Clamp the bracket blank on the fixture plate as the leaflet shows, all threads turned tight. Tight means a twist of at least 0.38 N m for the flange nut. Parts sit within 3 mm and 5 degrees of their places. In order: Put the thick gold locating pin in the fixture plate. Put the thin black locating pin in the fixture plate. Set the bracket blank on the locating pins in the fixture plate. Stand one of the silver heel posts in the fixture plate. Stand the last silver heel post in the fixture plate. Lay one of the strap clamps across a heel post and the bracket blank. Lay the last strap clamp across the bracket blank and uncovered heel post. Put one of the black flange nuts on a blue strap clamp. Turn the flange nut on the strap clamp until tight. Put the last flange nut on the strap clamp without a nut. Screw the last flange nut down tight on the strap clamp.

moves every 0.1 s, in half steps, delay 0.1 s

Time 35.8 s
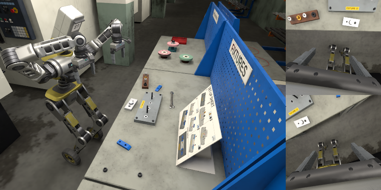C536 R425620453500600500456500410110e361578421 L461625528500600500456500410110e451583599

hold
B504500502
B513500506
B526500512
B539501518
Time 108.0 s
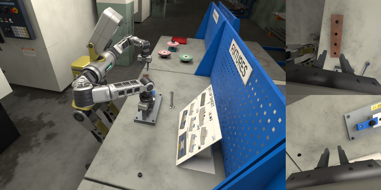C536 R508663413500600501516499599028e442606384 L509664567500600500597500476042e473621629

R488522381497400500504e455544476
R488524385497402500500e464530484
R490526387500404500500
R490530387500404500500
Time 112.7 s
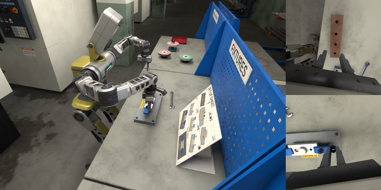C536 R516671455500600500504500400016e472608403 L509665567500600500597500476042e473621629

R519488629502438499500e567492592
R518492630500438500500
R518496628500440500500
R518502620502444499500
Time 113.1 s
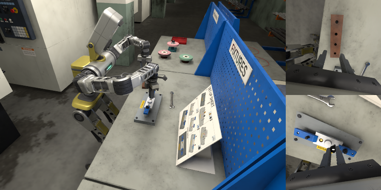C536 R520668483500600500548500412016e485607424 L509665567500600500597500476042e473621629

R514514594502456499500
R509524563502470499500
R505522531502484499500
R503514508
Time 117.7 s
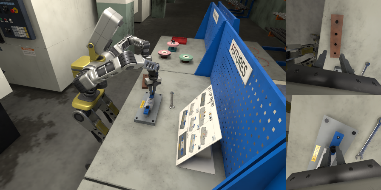C536 R523679501500600500596500528016e484590451 L509665567500600500597500476042e473621629

R500498500500542500510
R500498500500518500500
hold
hold
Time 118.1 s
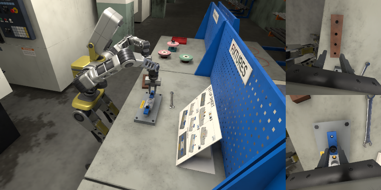C536 R523679501500600500599500489026e482588453 L509665567500600500597500476042e473621629

R500500500500490500500
R500500500500450500500
R500500500500406500500
R500500500500384500500
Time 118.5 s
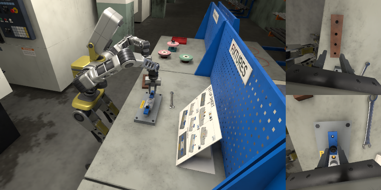C536 R523679501500600500600500503026e483589452 L509665567500600500597500476042e473621629

R501500502500380500500
R500500500500380500500
R500500500500380500500
R500500500500380500500
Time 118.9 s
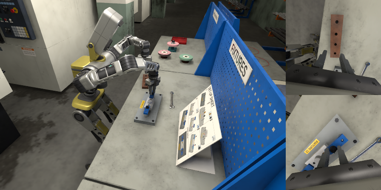C536 R523679501500600500563500578026e486595446 L509665567500600500597500476042e473621629

R500500500502380499500
R500500500502380499500
R500500500500380500500
R500500500500380500500e505518489
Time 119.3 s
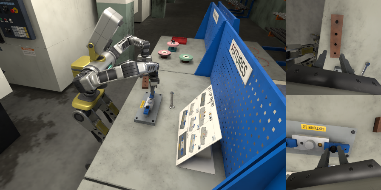C536 R523678501500600500480500598026e488601442 L509665567500600500597500476042e473621629

R500500500500380500500
R500500500500380500500
R500502500500380500500
R500500500500380500500
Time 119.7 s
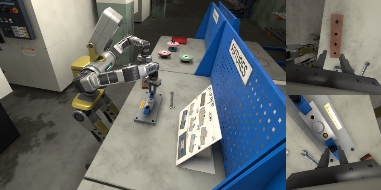C536 R523678501500600500407500537026e489606439 L509665567500600500597500476042e473621629

R500500500500380500500
R500500500500380500500e502512496
R500500500500380500500
R500500500500378500500
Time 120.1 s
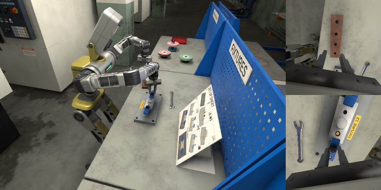C536 R523678501500600500413500452026e490610438 L509665567500600500597500476042e473621629

R500500500500378500500
R500500500500380500500
R498500501500380500500
R500500500500380500500e500508497
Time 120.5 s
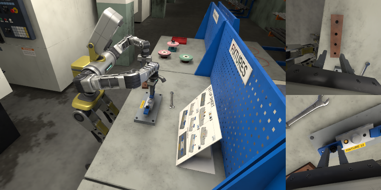C536 R523678501500600500482500402026e491614437 L509665567500600500597500476042e473621629

R500500500500386500500
R500500500500420500500
R500500500500458500474
R500500500500484500500
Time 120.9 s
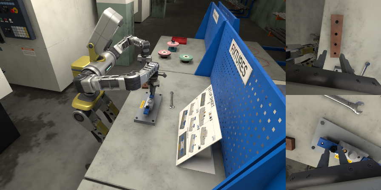C536 R523678501500600500546500411026e491615437 L509665567500600500597500476042e473621628

hold
hold
hold
hold
R500500500500548500500
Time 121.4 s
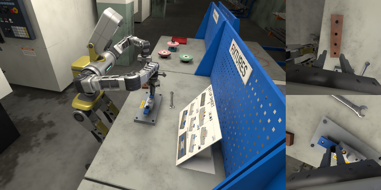C536 R523678501500600500552500415016e491615437 L509665567500600500597500476042e473621628

R500500500500598500500
R500500500500618500500
R500500500500620500500e498482504
R500500500500620500500
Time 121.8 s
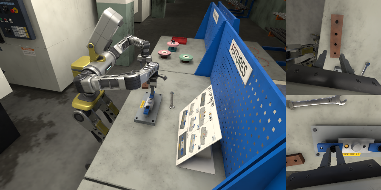C536 R523678501500600500488500401016e491614437 L509665567500600500597500476042e473621628

R500500500500620500500
R500500500500620500500
R500500500500622500500
R500500500500622500500e496478508
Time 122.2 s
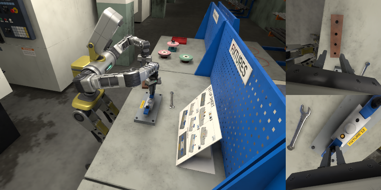C536 R523679501500600500410500456016e490610438 L509665567500600500597500476042e473621629

R500500500500620500500
R500500500500620500500
R500500500500620500500
R500500500500620500500
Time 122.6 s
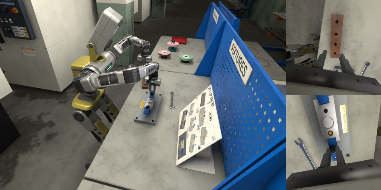C536 R523679501500600500405500531016e489606439 L509665567500600500597500476042e473621629

R500500500500620500500
R500500500500620500500e494476512
R500500500500622500500
R500500500500622500500
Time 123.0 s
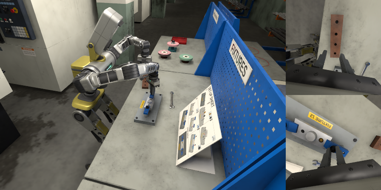C536 R523679501500600500463500593016e488602441 L509665567500600500597500476042e473621629

R500500500500620500500
R500500500500620500500e490472520
R500500500500620500500
R500500500500620500500
